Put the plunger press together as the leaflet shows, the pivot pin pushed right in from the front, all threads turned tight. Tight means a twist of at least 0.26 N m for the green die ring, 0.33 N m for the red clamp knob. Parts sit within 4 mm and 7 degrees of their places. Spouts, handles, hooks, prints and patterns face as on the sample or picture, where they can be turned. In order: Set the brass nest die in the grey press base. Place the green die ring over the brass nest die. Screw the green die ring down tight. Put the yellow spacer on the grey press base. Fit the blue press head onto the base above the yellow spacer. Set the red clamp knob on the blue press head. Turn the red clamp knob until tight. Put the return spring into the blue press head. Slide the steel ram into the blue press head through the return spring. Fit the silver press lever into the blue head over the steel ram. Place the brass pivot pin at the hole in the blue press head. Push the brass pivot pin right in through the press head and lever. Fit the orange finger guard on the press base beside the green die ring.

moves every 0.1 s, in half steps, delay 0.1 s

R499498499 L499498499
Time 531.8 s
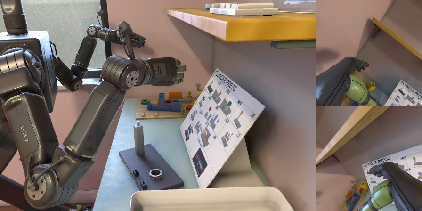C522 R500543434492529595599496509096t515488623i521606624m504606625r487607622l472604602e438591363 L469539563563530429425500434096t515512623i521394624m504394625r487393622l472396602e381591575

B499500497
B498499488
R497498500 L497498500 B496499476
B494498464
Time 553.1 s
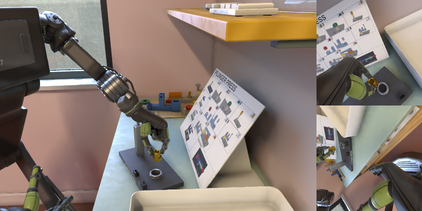C522 R432600374506483598544589513096t515488623i521606624m504606625r487607622l472604602e349580356 L494603411503598480401499483007t515467624i515437625m507455563r490457556l478458551e450571491

L493518493
L497504500
hold
hold
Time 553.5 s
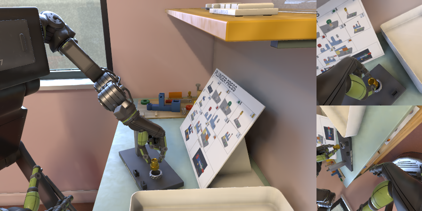C522 R432600374506483598544589513096t515488623i521606624m504606625r487607622l472604602e349580356 L493606408503598480401499484007t514467624i515437625m507455563r490457556l478458551e448572488

hold
hold
hold
L500498506
hold
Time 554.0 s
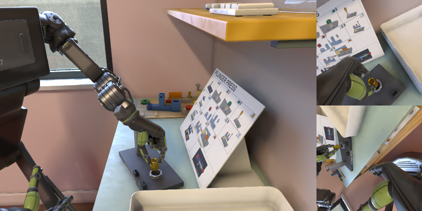C522 R432600374506483598544589513096t515488623i521606624m504606625r487607622l472604602e349580356 L493606408503598480401499484007t514467624i515437625m507455563r490457556l478458551e448572488

L500496506
L499496504
hold
L499500501
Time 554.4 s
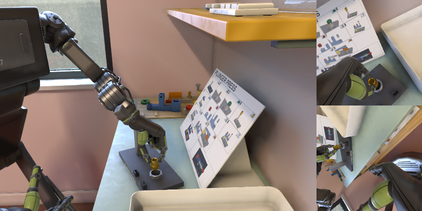C522 R432600374506483598544589513096t515488623i521606624m504606625r487607622l472604602e349580356 L493606409503598480401499484007t514467624i515437625m507455563r490457556l478458551e448572489

L500506503497500500500
L500512503496500499500
L501516504
L500516503497500497500
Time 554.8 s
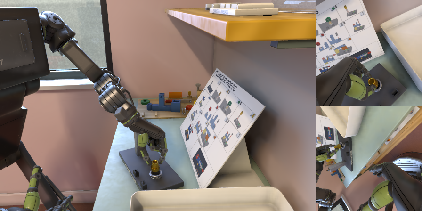C522 R432600374506483598544589513096t515488623i521606624m504606625r487607622l472604602e349580356 L493609409503597478401500483007t514467624i515437625m507455563r490457556l478458551e447573490

L500514503
L500512503
L499514501
L499512501
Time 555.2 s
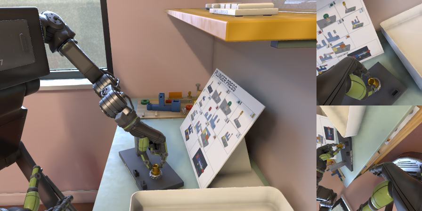C522 R432600374506483598544589513096t515488623i521606624m504606625r487607622l472604602e349580356 L493612409504597477401501483007t514467624i515437625m507455563r490457556l478458551e446574490

hold
hold
L497498503t501492498i502509498
Lt500497499i500504499
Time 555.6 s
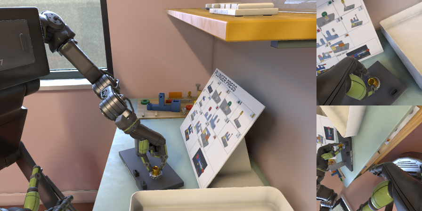C522 R432600374506483598544589513096t515488623i521606624m504606625r487607622l472604602e349580356 L493614409504597477401501483007t514467624i515437625m507455563r490457556l478458551e446575490

Lt500501500i500499500
Lt500503500i500497500
Lt500505500i500496500
Lt500508500i500494500m500501504r500502503l501502502
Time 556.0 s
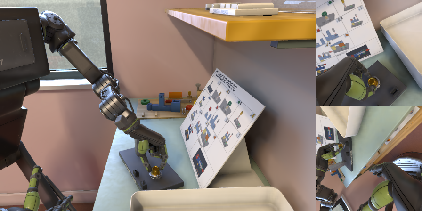C522 R432600374506483598544589513096t515488623i521606624m504606625r487607622l472604602e349580356 L493614409504597477401501483010t514469624i515434625m507455563r490457556l478458551e445575490

Li500496500m500500506r500501503l500501503
Lm500500506r500502506l501502506
Lt501502500m500500506l500500504
Lm499501505l500500502
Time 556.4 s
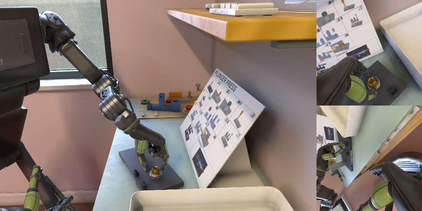C522 R432600374506483598544589513096t515488623i521606624m504606625r487607622l472604602e349580356 L493614409504597477401501483019t514476624i515429625m507455569r490459561l479460555e445575490

Lm499500502r500500502l500500502
Lm500500502r500500502
Lr500500502
Lr500500502l500500501
Le492508494
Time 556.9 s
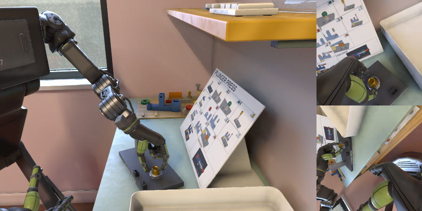C522 R432600374506483598544589513096t515488623i521606624m504606625r487607622l472604602e349580356 L493614409504597477401501483020t515477624i515429625m506456574r490459564l478460558e445575490

Le476518487
L499498501r500501501l501501501e463526482
Le461526480
Le469518483
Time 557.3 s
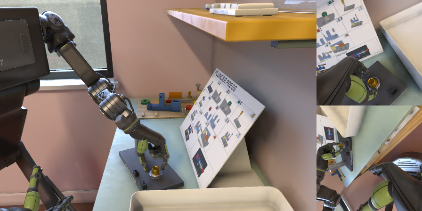C522 R432600374506483598544589513096t515488623i521606624m504606625r487607622l472604602e349580356 L493614409504597477401500483020t515477624i515429625m507456574r490460566l478461559e441578488

L500498503500500500500
hold
hold
hold
hold
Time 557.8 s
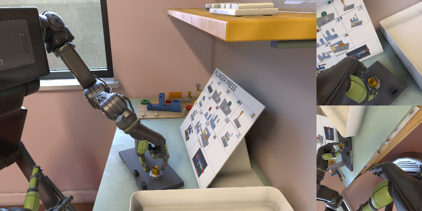C522 R432600374506483598544589513096t515488623i521606624m504606625r487607622l472604602e349580356 L493614409504597477401500484020t515477624i515429625m507456574r490460566l479461560e437581486

L497482506
L497464511
L501446524500498500500
L505434537501496501500t500507500i500493500
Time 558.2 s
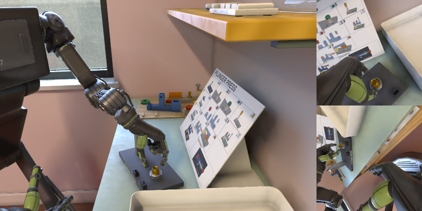C522 R432600374506483598544589513096t515488623i521606624m504606625r487607622l472604602e349580356 L493609410504597477401500483020t515477624i515429625m507456574r490460566l479461560e438580487

L508428557503494503500t500516500i500484500
L509428575504494501500e531486540
L509436589504492501500e530484554
L507444596503492503500e525486560
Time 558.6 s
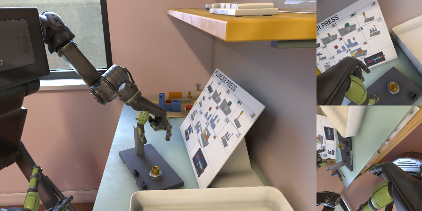C522 R432601374506483598544589513096t515488623i521606624m504606625r487607622l472604602e349580356 L495594423504598479402500479041t515491624i515415625m507456574r490460566l479461560e442579493

L504456602503492503500e519486568
L501466605506492503500e512488572
L500472606506492503500e502492574
L498478607504492501500e495494575
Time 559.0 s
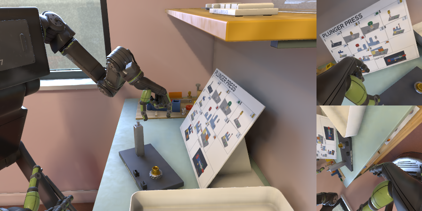C522 R432600374506483598544589513096t515488623i521606624m504606625r487607622l472604602e349580356 L496585445504598482404499473044t515493624i515413625m507456574r490460566l479461560e446576508

L497484609504490501500e487494579
L495488610504490501500
L495494610506492503500
L493498610504492504500
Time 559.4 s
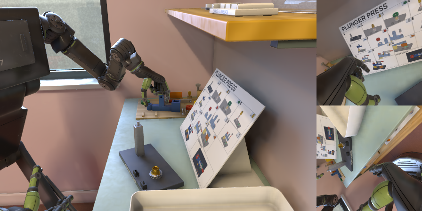C522 R432600374506483598544589513096t515488623i521606624m504606625r487607622l472604602e349580356 L495582469504599485406499467044t515493624i515413625m507456574r490460566l479461560e443574525

L491500609503492503500
L491504609504492501500
L488508609504492501500
L488510609504490501500
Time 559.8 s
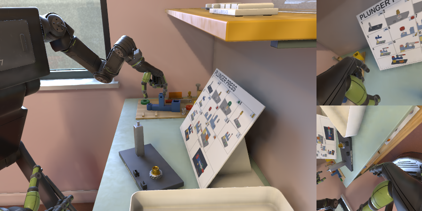C522 R432600375506483598544589513096t515488623i521606624m504606625r487607622l472604602e349580356 L494583493503599488408498461044t515493624i515413625m507456574r490460566l479461560e434571543

L488512606504490501500
L488514606506492503500
L486518606506492503500
L484522604506492500500
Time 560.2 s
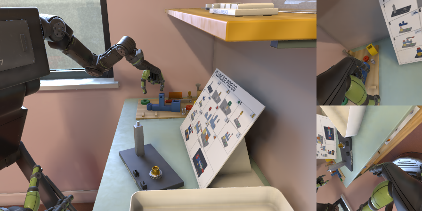C522 R432600375506483598544589513096t515488623i521606624m504606625r487607622l472604602e349580356 L491586516502600491411497455044t515493624i515413625m507456574r490460566l479461560e419567558

L481524604506490500500
L481526604504490501500
L480530603504492501500
L479534602504492501500
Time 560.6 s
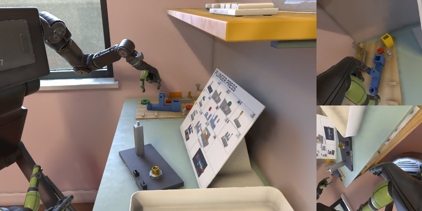C522 R432600375506483598544589513096t515488623i521606624m504606625r487607622l472604602e349580356 L488592539501600494414498449044t515493624i515413625m507456574r490460566l479461560e403566564

L476536599506490503500
L475540594506490503500
L472546589506492500500
L471550579506492500500
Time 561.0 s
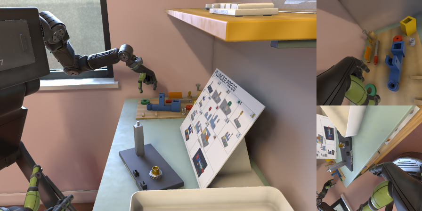C522 R432600375506483598544589513096t515488623i521606624m504606625r487607622l472604602e349580356 L483601561500600497417498444044t515493624i515413625m507456574r490460566l479461560e390566564

L475542555
L483530531503496500500
L491516511
hold
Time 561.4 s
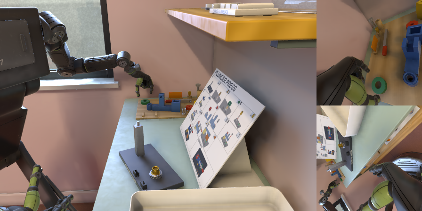C522 R432600375506483598544589513096t515488623i521606624m504606625r487607622l472604602e349580356 L478610572499600499420499441044t515493624i515413625m507456574r490460566l479461560e383567562

hold
hold
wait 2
L500498497
hold
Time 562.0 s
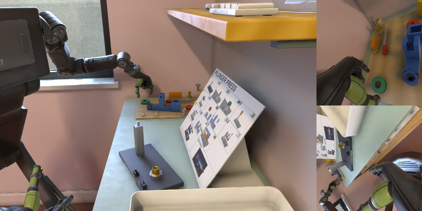C522 R432600375506483598544589513096t515488623i521606624m504606625r487607622l472604602e349580356 L478610571500600499420499441044t515493624i515413625m507456574r490460566l479461560e382568562

L500498497
hold
hold
L499506499
L499518499
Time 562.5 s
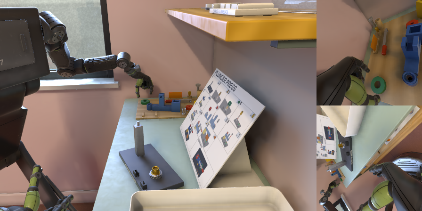C522 R432600375506483598544589513096t515488623i521606624m504606625r487607622l472604602e349580356 L478610571500600499420499441044t515493624i515413625m507456574r490460566l479461560e383568562

L497534500
L497542500499498501500
L499536499
L500524497
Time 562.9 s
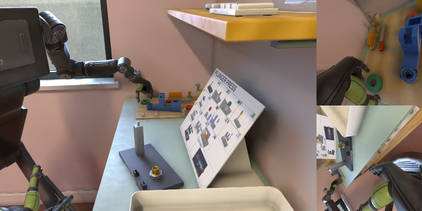C522 R432600375506483598544589513096t515488623i521606624m504606625r487607622l472604602e349580356 L478618571499600499420498440044t515493624i515413625m507456574r490460566l479461560e382570560

L499510499
hold
hold
L500498500t500493500i500506500
hold
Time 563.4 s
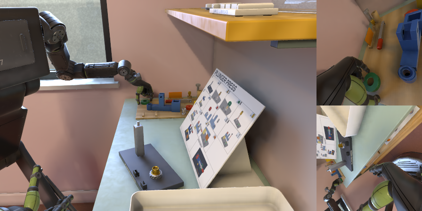C522 R432600375506483598544589513096t515488623i521606624m504606625r487607622l472604602e349580356 L478620571499600499420498440044t515493624i515413625m507456574r490460566l479461560e382571559

Li500506500
Lt500496500i500505500
Lt500497500i500505500
Lt500497500i500505500
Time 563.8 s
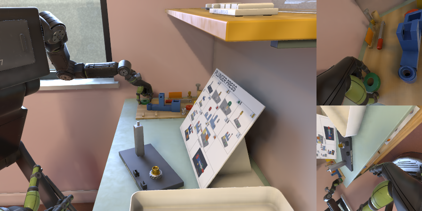C522 R432600375506483598544589513096t515488623i521606624m504606625r487607622l472604602e349580356 L478620571499600499420498440033t515486624i515420625m507456574r490460566l479461560e382571559

Lt500496500i500501500
Lt500494500i500506500r500500499
Lt501486498i501514498m500500497r500500497l500500498
Lt501479496i502522495l501500497
Lm500500497r500500497
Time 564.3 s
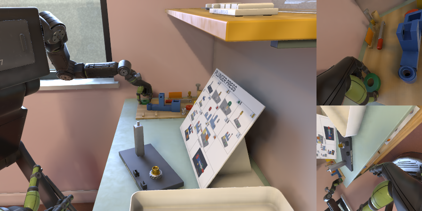C522 R432600375506483598544589513096t515488623i521606624m504606625r487607622l472604602e349580356 L478620571499600499420498440029t515484624i515424625m507456572r490460564l479461558e382571559

Lt502478496i503523495m500500497r500500497l501499497
Li503522495m500500497r500500497
Lt502477495m500500497r500500497l500500498
Lm500500497r500500497l500500498
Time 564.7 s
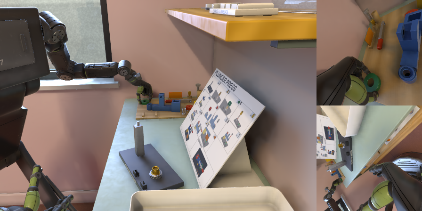C522 R432600375506483598544589513096t515488623i521606624m504606625r487607622l472604602e349580356 L478620571499600499420498440028t515484624i516425625m507456568r490460561l479460555e382571559

L499496499
L503482494500502500500m500500497r500499498l500499498
L507462487500504500500
L513440470501508499500m500500497r500499498l500499498
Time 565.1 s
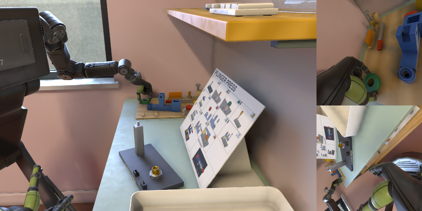C522 R432600375506483598544589513096t515488623i521606624m504606625r487607622l472604602e349580356 L479618570499600499420498441028t515483624i516425625m507456565r490460558l479460553e383571559

L519426454500510500500e525480520
L524424435500512500500e538480522
L525428423500514500500m500499499r499498499l500499499
L523438414499514501500
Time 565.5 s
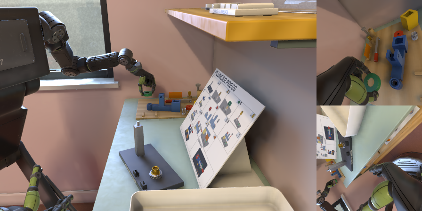C522 R432600375506483598544589513096t515488623i521606624m504606625r487607622l472604602e349580356 L483603559499600499415499447028t515483624i516425625m507456563r491459557l478459551e388567563

L521444407499514501500
L520452403500514500500
L518458401500514500500
L517466397500514500500
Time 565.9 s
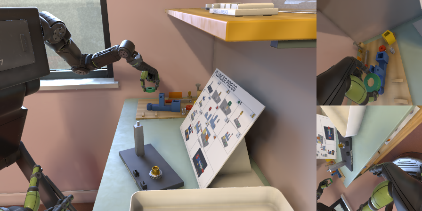C522 R432600375506483598544589513096t515488623i521606624m504606625r487607622l472604602e349580356 L488592539499600500410499457029t515483624i516425625m507455562r490458556l478458551e400566564

L516472396500514500500e579486490
L514476394499514501500e581488483
L514480394497514500500
L513484393499514499500
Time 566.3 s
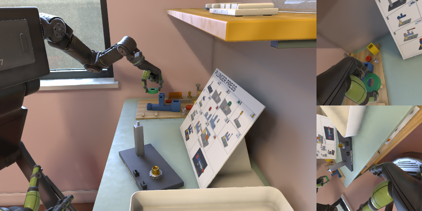C522 R432600375506483598544589513096t515488623i521606624m504606625r487607622l472604602e349580356 L492586516498600500406498466029t515483624i516425625m507455562r490458556l478458551e418563562

L510486393500514500500
L509490391499514501500
L509494391497514500500
L509496391499514499500
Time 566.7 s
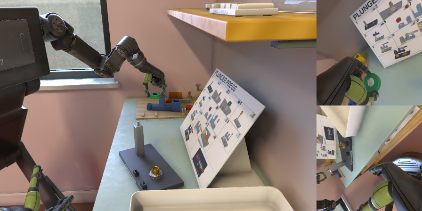C522 R432600375506483598544589513096t515488623i521606624m504606625r487607622l472604602e349580356 L494584493498600500403498476029t515483624i516425625m507455562r490458556l478458551e434566549

L507500393500514500500
L506502391500514500500
L504506393499514499500
L503508394497514500500
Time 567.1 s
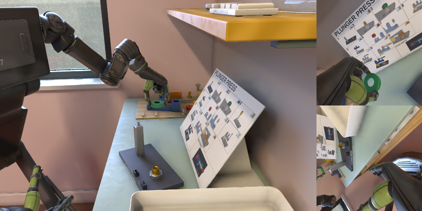C522 R432600374506483598544589513096t515488623i521606624m504606625r487607622l472604602e349580356 L496585469498600501401498486029t515483624i516425625m507455562r490458556l478458551e444571530

L503512394497514500500
L503516394499514499500
L502518395499514499500e515498424
L497522397499514499500
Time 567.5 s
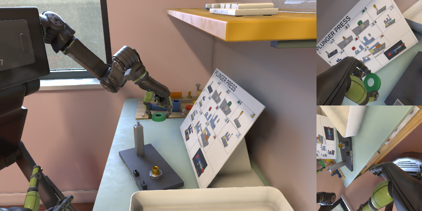C522 R432600374506483598544589513096t515488623i521606624m504606625r487607622l472604602e349580356 L497588445498600500400498497029t515483624i516425625m507455562r490458556l478458551e449573512

L496528398500514500500
L494534399500514500500
L493538404497514500500
L487546412497514500500t503478495r500499500
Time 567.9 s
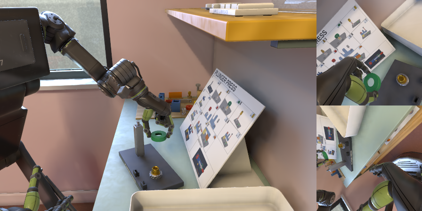C522 R432600374506483598544589513096t515488623i521606624m504606625r487607622l472604602e349580356 L497595423498600501400498507029t515483624i516425625m507455562r490458556l478458551e450572495

L486552425499512499500
L487546452499508499500
L489536477
L494520494497502500500
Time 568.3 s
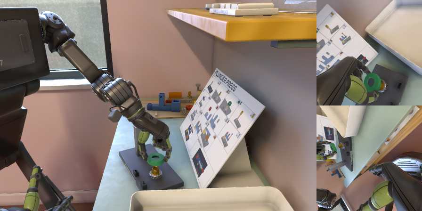C522 R432600374506483598544589513096t515488623i521606624m504606625r487607622l472604602e349580356 L494605408498600500401498515029t516483624i516425625m507455562r490457556l478458550e446573484

hold
hold
hold
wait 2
L499498504
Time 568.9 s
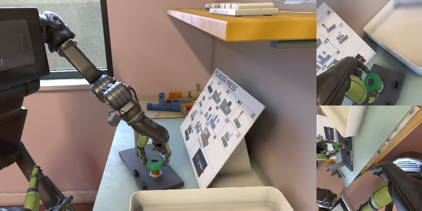C522 R432600374506483598544589513096t515488623i521606624m504606625r487607622l472604602e349580356 L494607407498600499401498516029t516483624i516425625m507455562r490457556l478458550e445573484

L498498507
hold
hold
hold
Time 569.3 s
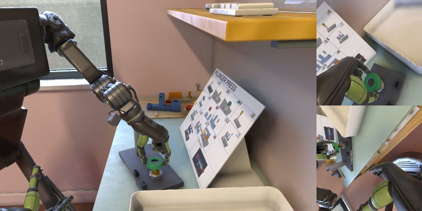C522 R432600374506483598544589513096t515488623i521606624m504606625r487607622l472604602e349580356 L494607408498600499401498516029t516483624i516425625m507455562r490457556l478458550e445574484

L499502501
L499508501501500499500e504496501
L500510503
L501508504
L499510504
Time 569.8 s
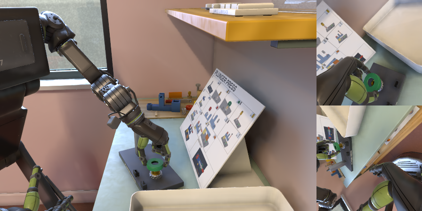C522 R432600374506483598544589513096t515488623i521606624m504606625r487607622l472604602e349580356 L494609408499600500401499516029t516483624i516425625m507455562r490457556l478458550e446573484

L499512504t501477495
L499516501
L499520501
L499518501
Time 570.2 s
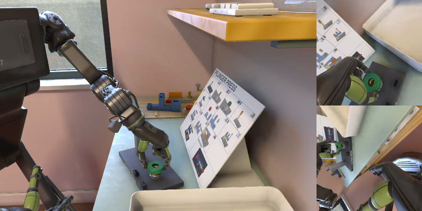C522 R432600374506483598544589513096t515488623i521606624m504606625r487607622l472604602e349580356 L494612408499600500401498515029t516483624i516425625m507455562r490457556l478458550e445574485

L500514503
hold
L499500501
hold
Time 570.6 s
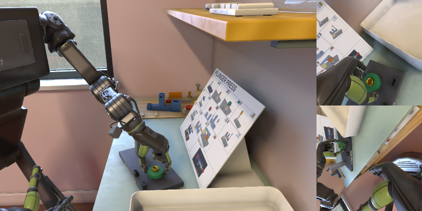C522 R432600374506483598544589513096t515488623i521606624m504606625r487607622l472604602e349580356 L494616408499600500401498515029t516483624i516425625m507455562r490457556l478458550e444575485

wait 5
L499500501500528500500t501480497i502519496
L497500500500560500500t500482497i501518497
L496500501499584501500t501484497i501516497
L497500503499598501500i501516497
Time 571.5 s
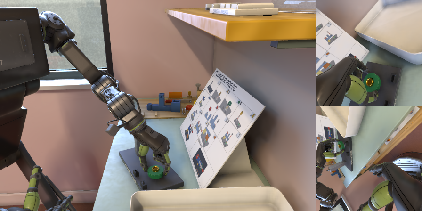C522 R432600374506483598544589513096t515488623i521606624m504606625r487607622l472604602e349580356 L494616408499600501407499536029t515483624i515424625m507455562r490457556l478458550e446575489

L497500503499598501500t502486498i502515497
L497498503499594501500t501487498
L497498503499592501500
L497498503499590501500i502514498e534456489
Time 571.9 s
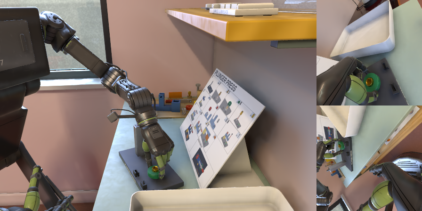C522 R432600374506483598544589513096t515488623i521606624m504606625r487607622l472604602e349580356 L493616408498600501453498588029t515483624i514424625m507455562r490457556l478458550e454568499

L497498503499588501500
L497498503499590501500
L497498503499590501500t500491499i501511499
L497498503499578499500t500497500i500504500
